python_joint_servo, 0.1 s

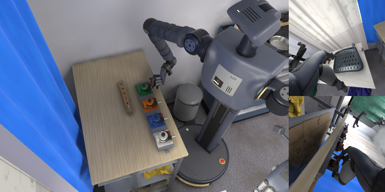R joints 9 77 -118 101 78 96 -110, 188 -419 48, 91 -38 -18, 39 92 2, 4, tips 18 33 106, 18 60 108, 7 45 63, -10 42 56, -22 42 51. L joints 78 96 -47 134 90 -83 39, 380 360 407, 0 0 -100, -100 0 0, 96, tips 15 12 123, 21 -106 124, 4 -106 125, -13 -107 122, -28 -104 102. Torso joints 855. Base. Camera 809 235 1199, -38 -43 -82, -75 66 0
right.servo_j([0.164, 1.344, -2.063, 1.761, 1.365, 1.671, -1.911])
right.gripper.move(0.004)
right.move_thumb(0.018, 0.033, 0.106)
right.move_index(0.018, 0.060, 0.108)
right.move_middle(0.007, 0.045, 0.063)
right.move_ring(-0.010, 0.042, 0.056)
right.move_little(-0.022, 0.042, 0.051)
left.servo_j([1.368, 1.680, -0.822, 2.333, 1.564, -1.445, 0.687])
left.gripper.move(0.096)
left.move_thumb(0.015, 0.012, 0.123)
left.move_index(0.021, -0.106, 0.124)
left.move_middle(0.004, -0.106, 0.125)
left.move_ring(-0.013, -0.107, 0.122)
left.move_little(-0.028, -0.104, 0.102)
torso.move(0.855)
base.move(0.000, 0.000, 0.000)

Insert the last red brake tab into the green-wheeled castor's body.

right.servo_j([0.174, 1.353, -2.056, 1.763, 1.366, 1.652, -1.894])
right.gripper.move(0.001)
right.move_thumb(0.018, 0.037, 0.104)
right.move_index(0.019, 0.053, 0.104)
right.move_middle(0.007, 0.044, 0.064)
right.move_ring(-0.011, 0.042, 0.056)
right.move_little(-0.022, 0.042, 0.050)
